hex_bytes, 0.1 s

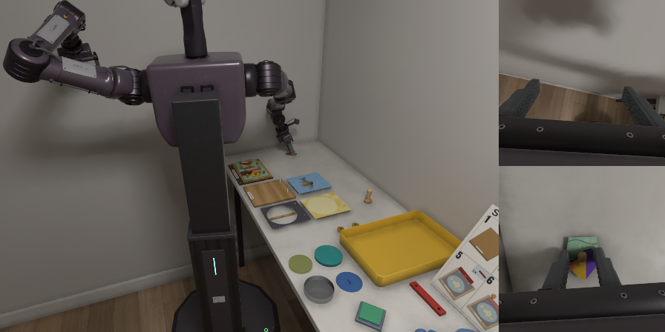R 197 823 1662, 36 93 8, 24 0 -97, 33. L -675 290 1343, -18 83 53, 90 -8 44, 110. Base. Camera 1668, -2 48 88, 100 4 0

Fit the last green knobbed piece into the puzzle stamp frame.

8008008007F77FF7FAFF67FE7FE7FD800800800000800800800
